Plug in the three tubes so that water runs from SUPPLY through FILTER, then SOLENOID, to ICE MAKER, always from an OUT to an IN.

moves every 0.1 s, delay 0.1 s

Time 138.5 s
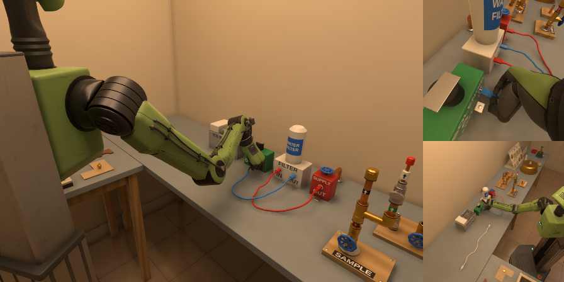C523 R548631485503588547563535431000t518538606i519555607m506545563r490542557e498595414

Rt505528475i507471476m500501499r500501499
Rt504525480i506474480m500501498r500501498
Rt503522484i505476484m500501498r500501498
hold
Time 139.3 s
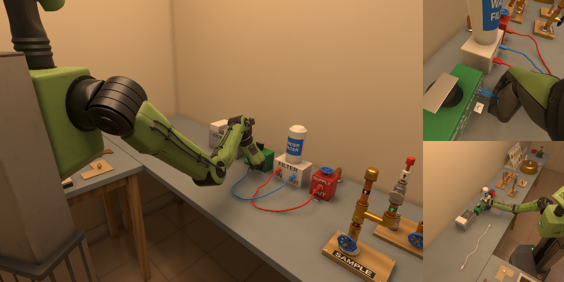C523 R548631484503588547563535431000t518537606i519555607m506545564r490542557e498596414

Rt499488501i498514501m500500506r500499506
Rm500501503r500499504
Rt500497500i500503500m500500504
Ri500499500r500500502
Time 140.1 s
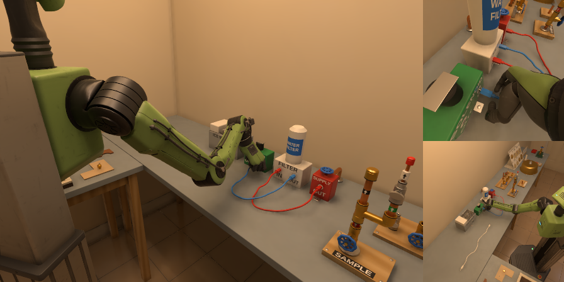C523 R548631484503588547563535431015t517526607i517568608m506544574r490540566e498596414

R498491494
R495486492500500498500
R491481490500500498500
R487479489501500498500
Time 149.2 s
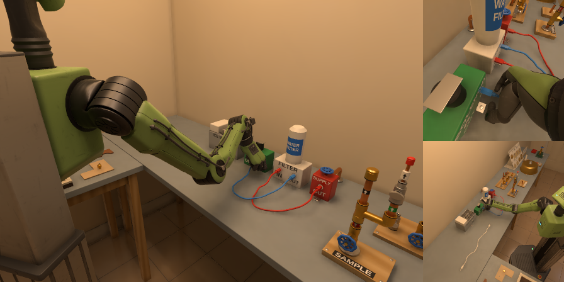C523 R549631485503588548563535431015t517526607i517569608m507543574r490540566e498595415

R499497498m499500500
R499495497
R499492496500500499500
R496487493
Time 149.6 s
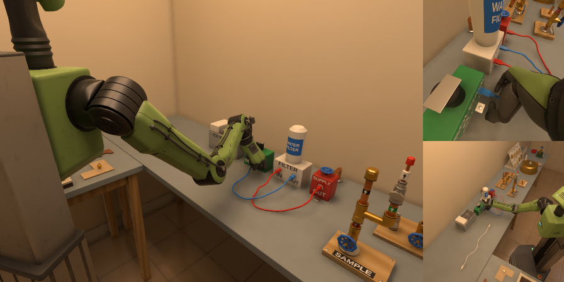C523 R548629485504588548563535431014t517526607i517568608m506543574r490540566e498595415

R493483491499500498500
R489480489
R485479489500500498500
R485481490
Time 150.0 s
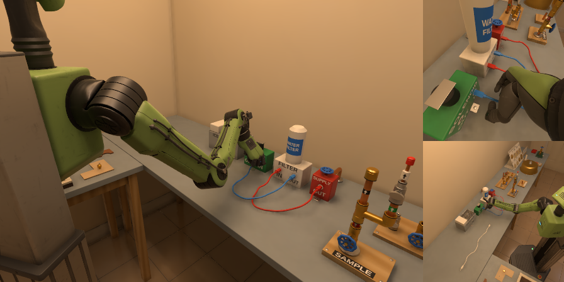C523 R544621480506588547564533431014t517526607i517568608m506543574r490540566e499597411

R487486492501500499500
R492492496
hold
hold
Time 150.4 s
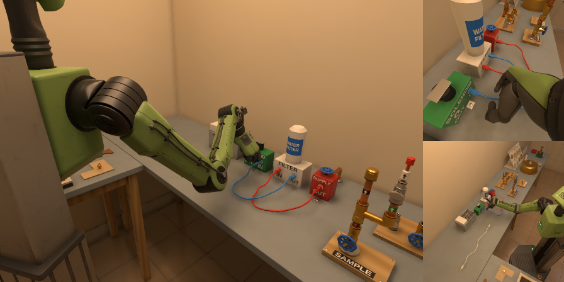C523 R541617478507587548565532431014t517526607i517568608m506543574r490540566e499598409

hold
R505500491496495498500
R511500481491490496500
R514502475488487495500
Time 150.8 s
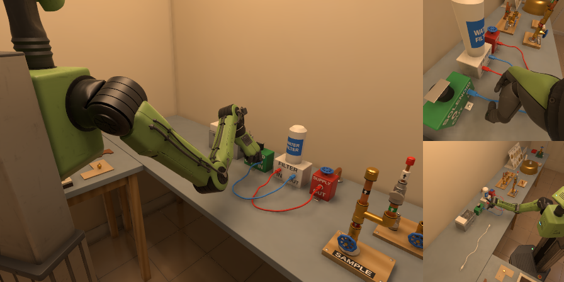C523 R542617475507589545568528433014t517526607i517568608m506543574r490540566e499598408

R514503474488487496500
R513505475487488496500
R512505475486488497500
R512504474486488498500
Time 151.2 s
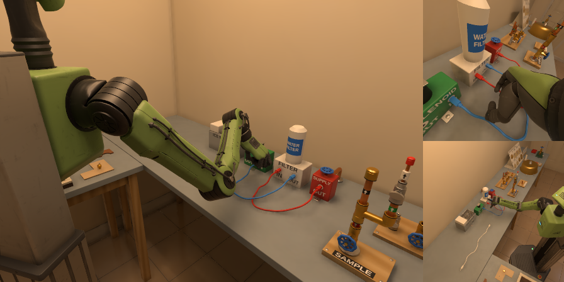C523 R547619464505596529581513443014t517526607i517568608m506543574r490540566e504597399

R512503474485489498500
R512503475485489498500
R512503475485489499500
R511502475485489499500
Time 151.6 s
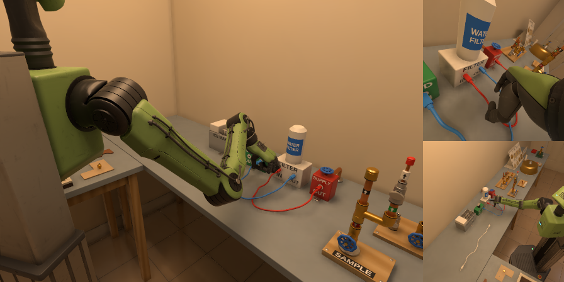C523 R553621451504600506591498458014t517526607i517568608m506543574r490540566e509595390

R511501475485489499500
R511501475485490500500
R511502476485491501500
R510504478485492502500
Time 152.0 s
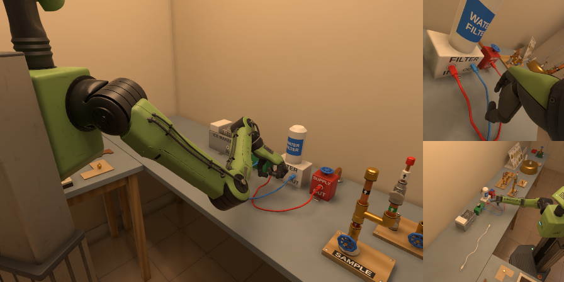C523 R558622440505599484596491473014t517526607i517568608m506543574r490540566e512592384

R508505480487493503500
R505503488492496502500
hold
hold
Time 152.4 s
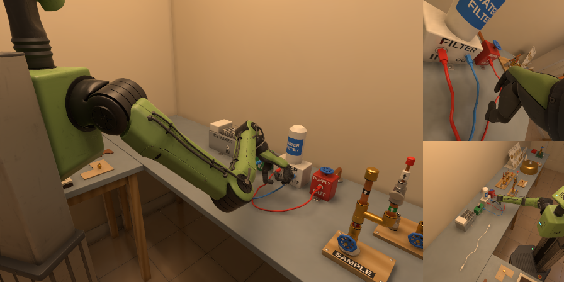C523 R560623434504596472598491481014t517526607i517568608m506543574r490540566e513591382

hold
B499500503
B497500511
B494500523
B490500536
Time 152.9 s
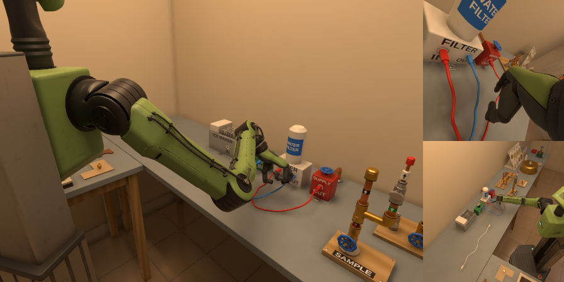C523 R559623436504596473598491483014t517526607i517568608m506543574r490540566e512591384

B487499547
R499499500 B484499557
B482499565
R499500500 B480499571
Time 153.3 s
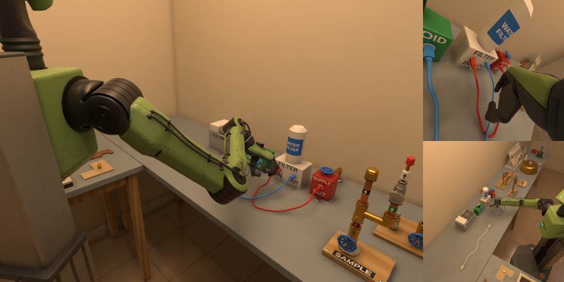C523 R549623450507596473599491494014t517526607i517568608m506543574r490540566e510591391

R499500500 B479498577
B478498580
B477498580
B477498578
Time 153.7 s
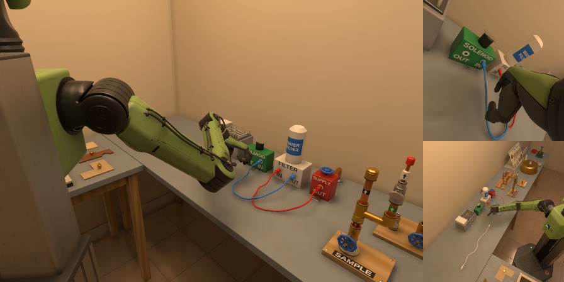C523 R524623474514596476598491519014t517526607i517568608m506543574r490540566e499591409

B478498577
B480498572
B482499565
B484499556
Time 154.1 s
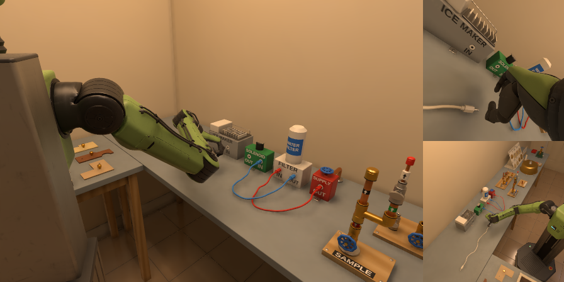C523 R497623489519596480591491540014t517526607i517568608m506543574r490540566e488591420

B487499547
R500500500 B490499537
R500500500 B493499525
B496500513
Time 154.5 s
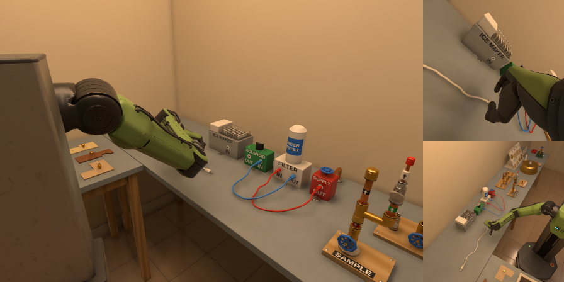C523 R481623494521596482585491552014t517526607i517568608m506543574r490540566e482591424

R501500500
hold
hold
hold
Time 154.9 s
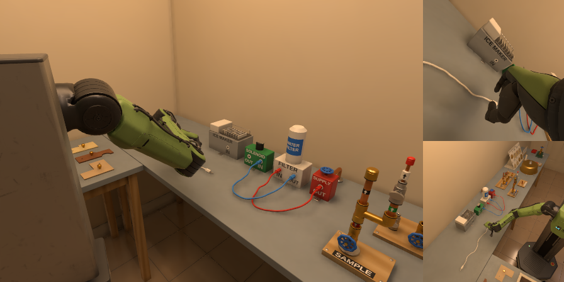C523 R480623495522596483584491553014t517526607i517568608m506543574r490540566e481591425

R501500499499500500500
R508501497495497497500
R516502494490495495500
R520502492488494494500
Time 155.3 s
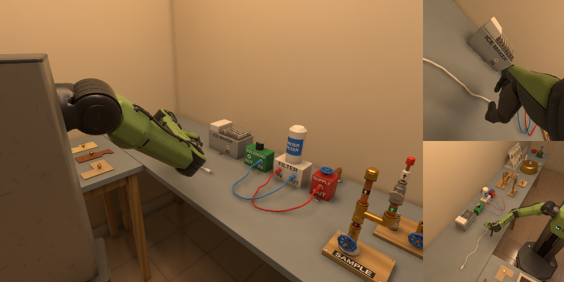C523 R483623494526594477582491556014t517526607i517568608m506543574r490540566e483590424

R521503491487494494500
R521502491486494494500
R522502491485494494500
R522503491485495495500
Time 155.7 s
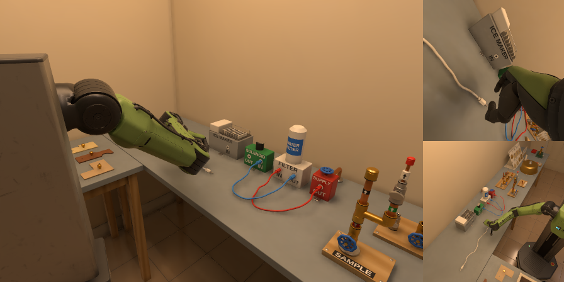C523 R492624489536585461576497565014t517526607i517568608m506543574r490540566e485588424

R521505491486497496500
R517507492488499498500
R512508494490501500500
R506505497494501500500
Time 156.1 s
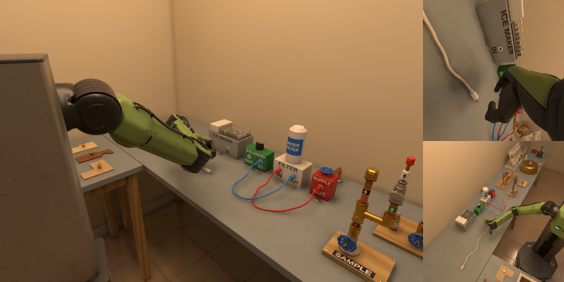C523 R500626485539575447575507566014t517526607i517568608m506543574r490540566e486588424

R501502499498500500500
hold
hold
R498509501500499501500
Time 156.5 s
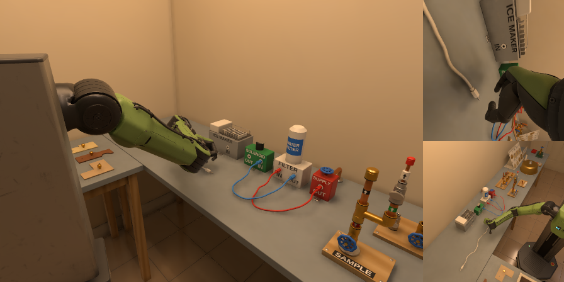C523 R500627485539574446575508566014t517526607i517568608m506543574r490540566e485588425

R496519503501498503500
R496525503501498504500
R496526503501498504500
R498521502501499503500
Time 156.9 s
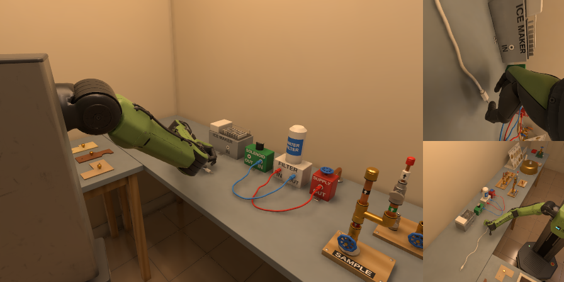C523 R499636486537577447573511568014t517526607i517568608m506543574r490540566e483591424

R498515501
R499507500
R499503500500500500500
R500501500
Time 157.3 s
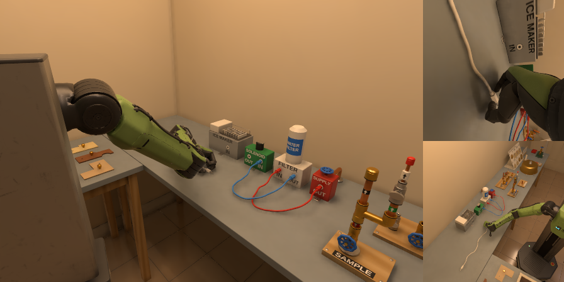C523 R498640487536578448572512568014t517526607i517567607m506543574r490540566e482592423

hold
Rt500504500i500496501
hold
Ri500495500
Rt501503500i501495500
Rt500502500i501494500
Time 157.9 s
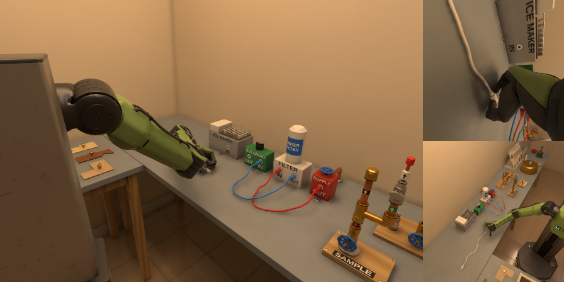C523 R498640487536578448572512568009t517530607i518564608m506543574r490540566e482592423

Rt500502500
Rt500502500i501495500
Rt500503500i501495500
Ri500497500
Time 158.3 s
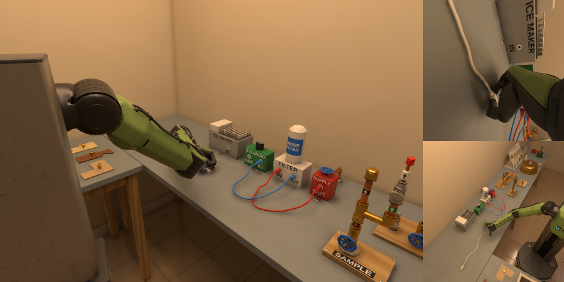C523 R498640487536578448572512568004t517532607i518560608m506543574r490540566e482592423

Rt501504497i501495497m500500499r500500499
Rt501510494i502490493m501500497r500500497
Rt502514491i503486490
Ri503487492m500500497r500500497
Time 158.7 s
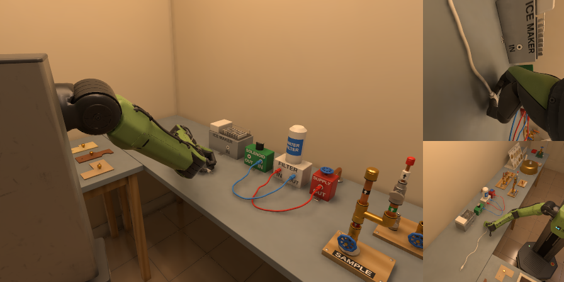C523 R498640487536578448572512568003t518533606i519558607m506543572r490540565e482592423

R499498500t502515492i503486493m500500497r500500497
R499493500t501514493i502487494m500500497r500500497
R500487500500500499500t501512494i502489495m500500497r500500497
R500483500500500498500t500507496i500493497m500500497r500501497
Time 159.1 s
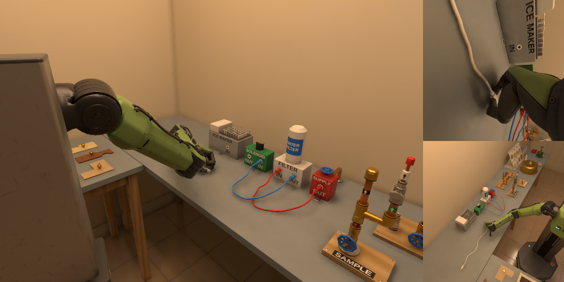C523 R498638487536577448573512568002t518533607i523557608m507543568r490540561e482591424

R500477499500499497500m500500497
R499474500500499497500i500494496m500500497r500501497
R500473500500499497500t501507496
R500476500500499497500
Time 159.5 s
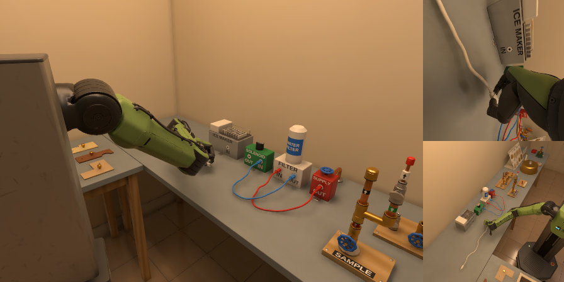C523 R498629487540576448572509569002t517533607i518558608m506543565r490541557e485588424

R500485499500499498500m500501499r500501499
R500494499
hold
hold
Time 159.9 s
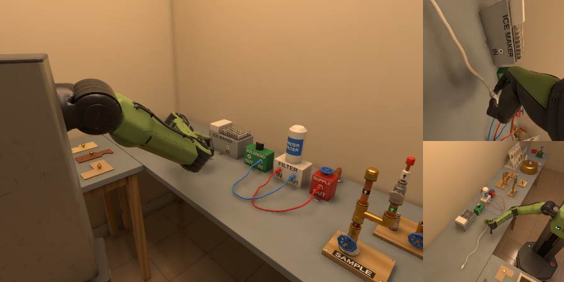C523 R498623487542575449572507570003t518533606i518558608m506544564r490542556e486587425

R500500500
hold
B502500495
B509500483
R500500500 B519499465
B528499448
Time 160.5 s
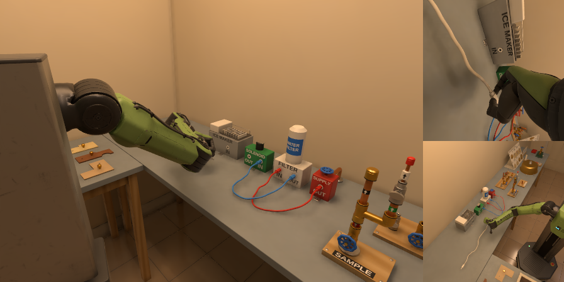C523 R500623486541575448573507568003t518533606i518558608m506544563r490542556e487587424

R501501501 B534498438
B537498434
R501500500500500500500 B535498436
R500500500 B530498445
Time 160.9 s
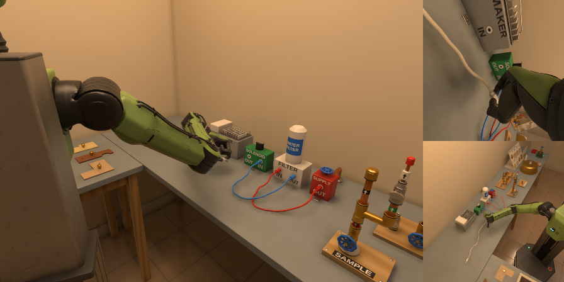C523 R518623480532575442583507555003t518533606i518558608m506544563r490542556e494587422

B522499459
B513500478
R499499499
R498499500
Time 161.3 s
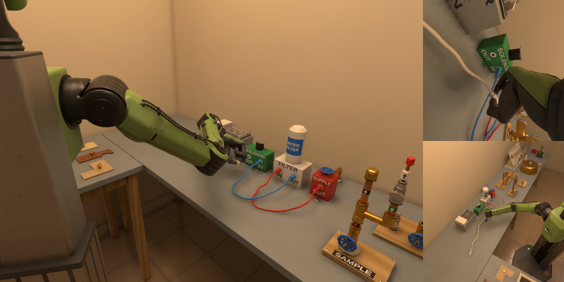C523 R530624475524575438590507544003t518533606i518558608m506544563r490542556e499587420

hold
hold
hold
R500499501495495502500
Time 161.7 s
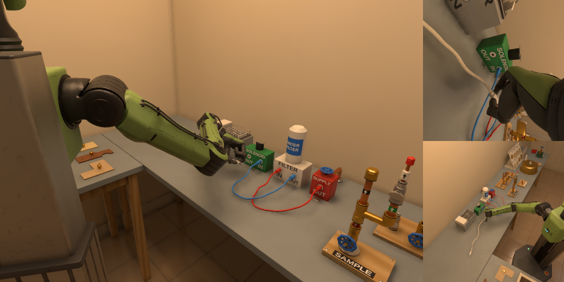C523 R530624475524575439589507544003t518533606i518558608m506544563r490542556e499587420

R499498501490490504500
R499498502488487505500
R499498503487487506500
R500499503487487506500
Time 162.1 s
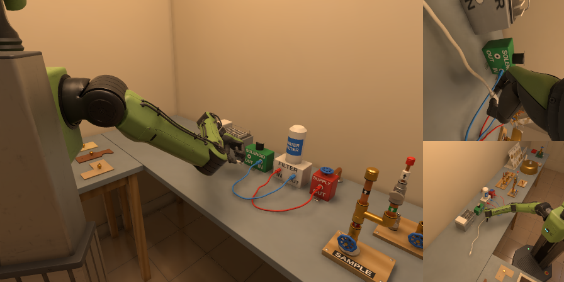C523 R530623475528569434583517553003t518533606i518558608m506544563r490542556e498587421

R500499504488487505500
R499500504489487505500
R499500504488487505500
R499501504488486505500
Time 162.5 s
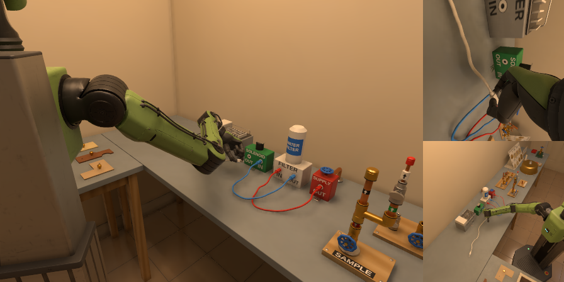C523 R530622476537558428568536564003t518533606i518558608m506544563r490542556e497588423

R499500504488486505500
R499501504489486505500
R500501504489486505500
R500501504489486505500
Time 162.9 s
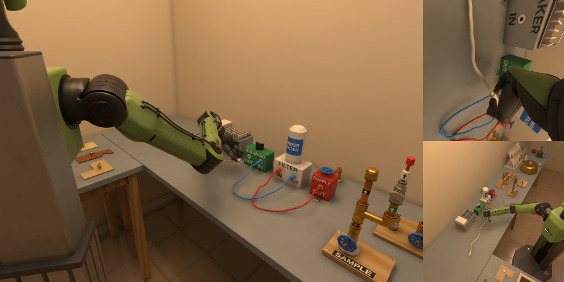C523 R530622478549549427551552569003t518533606i518558608m506544563r490542556e495588425

R500501505489486505500
R499501505489486505500
R499501504489486504500
R500501504489486504500
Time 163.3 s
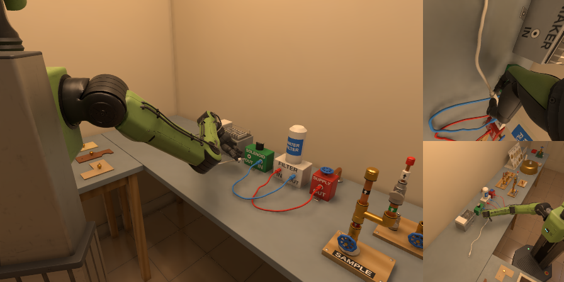C523 R531622480560541431533566567003t518533606i518558608m506544563r490542556e494589426

R501502505489486504500
R500502505489485504500
R500502505490485503500
R500502505490485503500
